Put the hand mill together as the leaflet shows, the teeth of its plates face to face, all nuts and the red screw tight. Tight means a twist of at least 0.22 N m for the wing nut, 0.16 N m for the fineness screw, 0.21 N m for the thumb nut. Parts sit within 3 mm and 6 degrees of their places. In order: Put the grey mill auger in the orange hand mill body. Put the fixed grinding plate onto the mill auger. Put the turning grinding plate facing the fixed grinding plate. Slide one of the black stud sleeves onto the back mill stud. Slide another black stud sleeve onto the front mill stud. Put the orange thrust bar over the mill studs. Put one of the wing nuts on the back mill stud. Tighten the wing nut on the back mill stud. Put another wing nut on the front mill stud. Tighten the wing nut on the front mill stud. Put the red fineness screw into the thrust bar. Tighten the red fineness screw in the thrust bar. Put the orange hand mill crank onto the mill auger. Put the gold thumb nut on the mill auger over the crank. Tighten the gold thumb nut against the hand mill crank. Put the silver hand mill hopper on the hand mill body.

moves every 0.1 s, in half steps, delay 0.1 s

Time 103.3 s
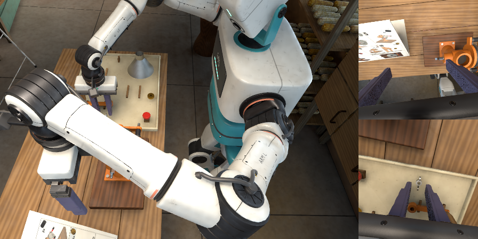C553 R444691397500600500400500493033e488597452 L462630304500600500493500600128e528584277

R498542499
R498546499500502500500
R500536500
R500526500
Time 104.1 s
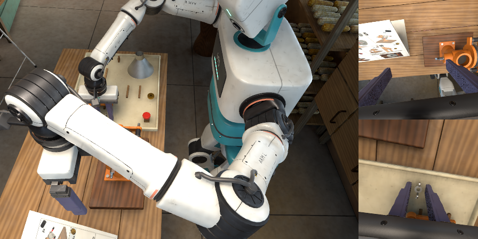C553 R444703397500600500400500495033e486604450 L462630304500600500493500600128e528584277

R500500500500500500467
hold
hold
hold
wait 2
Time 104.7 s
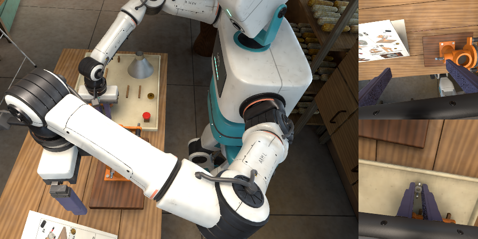C553 R444703397500600500400500495016e486604450 L462630304500600500493500600128e528584277

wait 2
R500474500496498501500
R503448499491494501500
R515432492477480501500
R528428486461464502500
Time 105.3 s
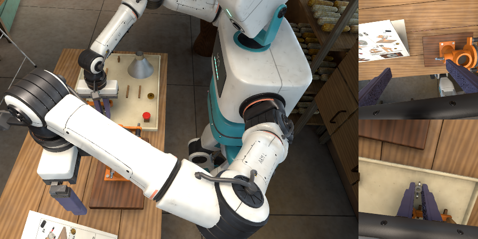C553 R444695396499600495400499491016e487600453 L462630304500600500493500600128e528584277

R535434482451458507500
R543446478448458511500
R546454475447458514500
R549462472448458517500e527548599
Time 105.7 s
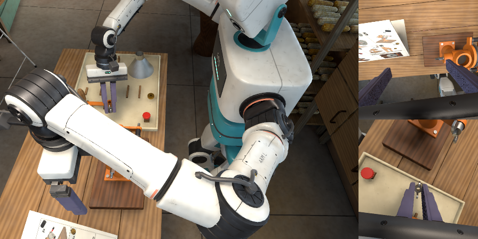C553 R453682392499591460408483463016e491598477 L462630304500600500493500600128e528584277

R551468472447462521500e530560590
R551470472448464525500e533570580
R552470470447468529500
R550470470447470533500
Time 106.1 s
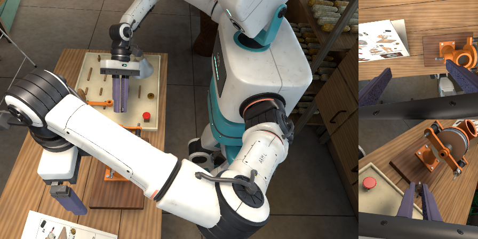C553 R464674386501569428427451452016e498610497 L462630304500600500493500600128e528584277

R550472470447474535500
R550474470448478538500
R546478469447482540500
R543480465449486540500
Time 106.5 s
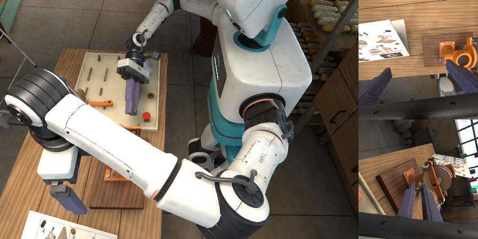C553 R475668379501536407454417468016e506632508 L462630304500600500493500600128e528584277

R536482459452490539500
R529486455454494538500
R516492471469498526500
R505498491
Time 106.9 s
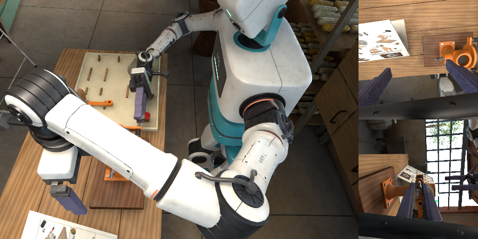C553 R482665370502502400481402497016e517660504 L462630304500600500493500600128e528584277

hold
hold
R500502494500500500500
R500502487
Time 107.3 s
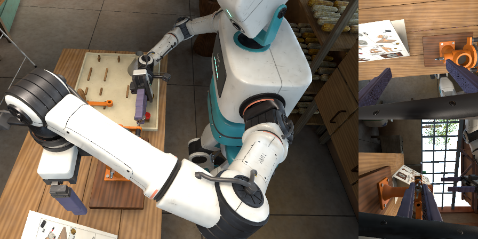C553 R482664370502500400483401499016e519664502 L462630304500600500493500600128e528584277

R500502485
R500500487e500510487
R500500485e500514485
R502500482e499512485
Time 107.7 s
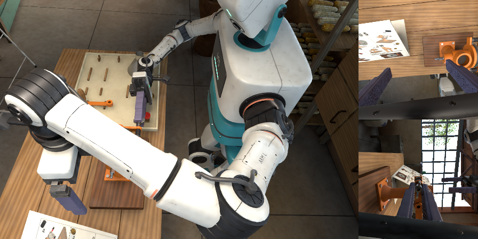C553 R482664367502500400483401500016e518666500 L462629304500600500493500600128e528584277

R502500482e499512485
R500500485
R501502492500500500500
hold
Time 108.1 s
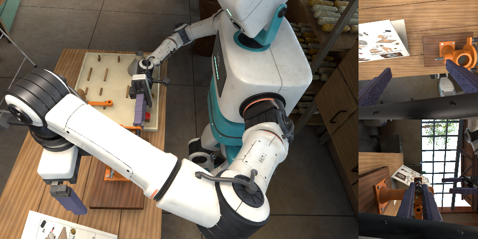C553 R482664364502500400483401500016e518668497 L462630304500600500493500600128e528584277

hold
R501502496502500454500
R501502498502500408500
R501502498503500394500
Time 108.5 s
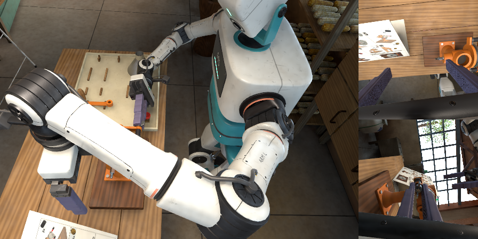C553 R482664364502500400461408500016e517667497 L462630304500600500493500600128e528584277

R501502496503500392500
R501502496503500392500e475464507
R501502496501500391500
R501502496502500389500
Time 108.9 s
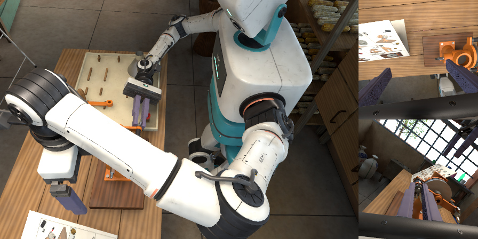C553 R482664364502500400406465499016e513660499 L462630304500600500493500600128e528584277

R501502496504498390500
R501502496503498392500
R501502496503500392500e479464501
R501500498504500390500
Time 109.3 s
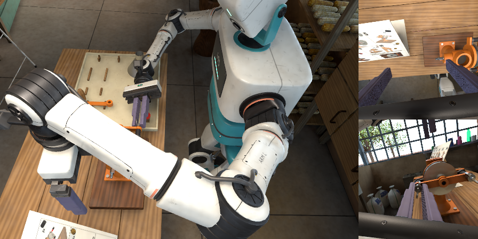C553 R482664364502500400410544498016e510655500 L462630304500600500493500600128e528584277

R501500498504500390500
R501502498504500390500
R501502498503500392500
R501502496503500392500
